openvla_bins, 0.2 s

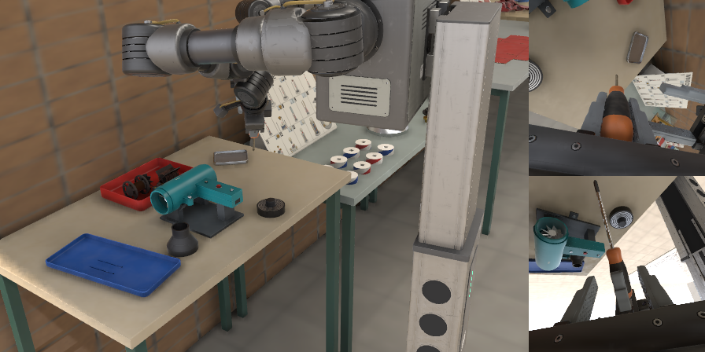R -32 -186 1622, 8 94 -32, 100 -7 4, 56. L -30 -130 1579, -2 38 92, -8 -92 38, 29. Base. Camera 791, -4 -90 -44

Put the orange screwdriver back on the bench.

129 146 123 127 126 129 130 128 128 128 128 128 128 0 128 128 128
